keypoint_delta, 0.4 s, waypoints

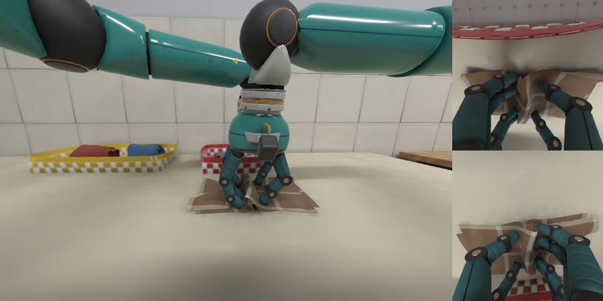R 45 136 245, -3 99 15, -100 -3 2, 26, tips 0 -22 145, 12 22 146, -12 22 146. L 49 135 327, -3 99 -14, 100 3 -2, 33, tips 0 26 145, 12 -24 147, -12 -25 146. Base. Head -3 12. Camera 933, 0 21 98, 100 0 0

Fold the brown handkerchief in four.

R504503500484499500518501500t500511497i500490498m500491498 L504503500477500500521501499t500486496i500512497m500511497 B500500500
